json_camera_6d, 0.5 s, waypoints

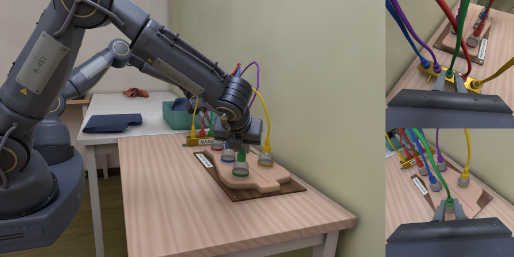R 130 52 727, 23 50 83, 94 10 -32, 20. L 67 -16 1115, 40 84 -36, -82 15 -55, 21. Base. Camera 363, 1 -96 -27
{"right": {"position": [0.130, 0.052, 0.727], "rotation": [0.246, -0.860, 0.448, 0.941, 0.101, -0.324], "gripper": 0.020}, "left": {"position": [0.067, -0.016, 1.115], "rotation": [0.413, -0.518, -0.749, -0.820, 0.146, -0.553], "gripper": 0.021}, "base": [0.000, 0.000, 0.000]}

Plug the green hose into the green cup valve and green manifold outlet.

{"right": {"position": [0.118, 0.009, 0.661], "rotation": [0.246, -0.860, 0.448, 0.941, 0.101, -0.323], "gripper": 0.049}, "left": {"position": [0.038, -0.084, 1.141], "rotation": [0.412, -0.518, -0.750, -0.821, 0.146, -0.552], "gripper": 0.050}, "base": [0.000, 0.000, 0.000]}
